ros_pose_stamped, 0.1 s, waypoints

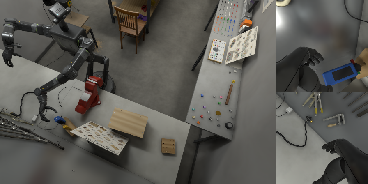R 402 -329 332, 0 -17 -99, 100 0 0, 96, tips 15 -12 123, 21 105 124, 4 106 125, -13 107 121, -28 104 102. L 695 214 220, 15 89 -44, -99 15 -4, 70, tips 15 -4 124, 21 -89 125, 4 -90 125, -13 -90 122, -27 -90 109. Base. Camera 680 1004 1380, -37 -16 -91, -39 92 -1
right_pose: {position: {x: 0.4023, y: -0.3291, z: 0.3320}, orientation: {x: 0.704, y: 0.705, z: -0.061, w: 0.061}}
right_gripper: {position: 0.0960}
right_thumb: {thumb_x: 0.0152, thumb_y: -0.0120, thumb_z: 0.1229}
right_index: {index_x: 0.0210, index_y: 0.1054, index_z: 0.1243}
right_middle: {middle_x: 0.0038, middle_y: 0.1060, middle_z: 0.1250}
right_ring: {ring_x: -0.0129, ring_y: 0.1071, ring_z: 0.1215}
right_little: {little_x: -0.0276, little_y: 0.1039, little_z: 0.1025}
left_pose: {position: {x: 0.6946, y: 0.2143, z: 0.2203}, orientation: {x: -0.559, y: 0.637, z: 0.333, w: 0.412}}
left_gripper: {position: 0.0700}
left_thumb: {thumb_x: 0.0146, thumb_y: -0.0044, thumb_z: 0.1241}
left_index: {index_x: 0.0214, index_y: -0.0893, index_z: 0.1254}
left_middle: {middle_x: 0.0039, middle_y: -0.0895, middle_z: 0.1253}
left_ring: {ring_x: -0.0127, ring_y: -0.0897, ring_z: 0.1217}
left_little: {little_x: -0.0271, little_y: -0.0904, little_z: 0.1088}
base: {forward: 0.0000, left: 0.0000, turn_left: 0.000}

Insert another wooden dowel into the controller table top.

right_pose: {position: {x: 0.4028, y: -0.3288, z: 0.3319}, orientation: {x: 0.708, y: 0.702, z: -0.060, w: 0.058}}
right_gripper: {position: 0.0957}
right_thumb: {thumb_x: 0.0155, thumb_y: -0.0123, thumb_z: 0.1233}
right_index: {index_x: 0.0214, index_y: 0.1046, index_z: 0.1245}
right_middle: {middle_x: 0.0039, middle_y: 0.1062, middle_z: 0.1250}
right_ring: {ring_x: -0.0128, ring_y: 0.1067, ring_z: 0.1218}
right_little: {little_x: -0.0281, little_y: 0.1058, little_z: 0.1013}
left_pose: {position: {x: 0.6948, y: 0.2143, z: 0.2394}, orientation: {x: -0.561, y: 0.638, z: 0.331, w: 0.411}}
left_gripper: {position: 0.0712}
left_thumb: {thumb_x: 0.0149, thumb_y: -0.0037, thumb_z: 0.1245}
left_index: {index_x: 0.0214, index_y: -0.0895, index_z: 0.1254}
left_middle: {middle_x: 0.0041, middle_y: -0.0895, middle_z: 0.1256}
left_ring: {ring_x: -0.0126, ring_y: -0.0894, ring_z: 0.1215}
left_little: {little_x: -0.0274, little_y: -0.0909, little_z: 0.1090}
base: {forward: -0.0003, left: 0.0003, turn_left: 0.000}
